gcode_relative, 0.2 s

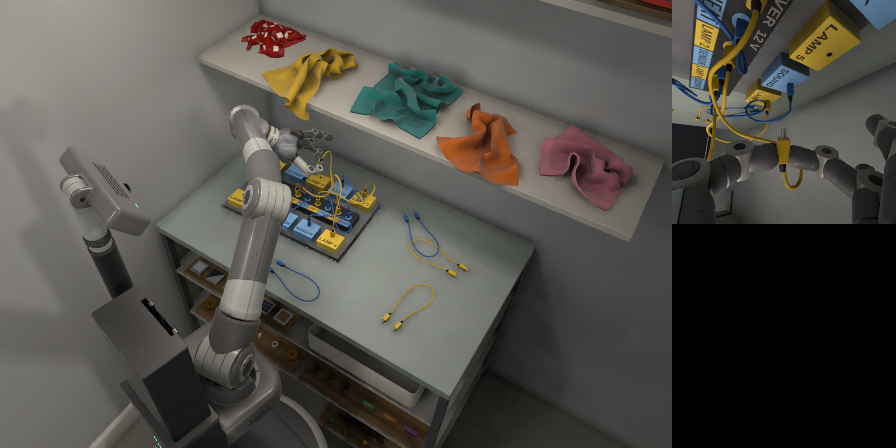R 672 324 159, 61 -51 -60, 67 74 6, 6, tips 0 -16 157, 30 94 176, 0 13 159, -30 95 176. Base. Camera -233 -691 1381, 46 48 -74, 73 -69 0

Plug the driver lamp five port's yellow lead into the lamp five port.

G91 G1 X23.1 Y21.0 Z-31.8 A-0.1 B-0.2 C-1.4 S0.0
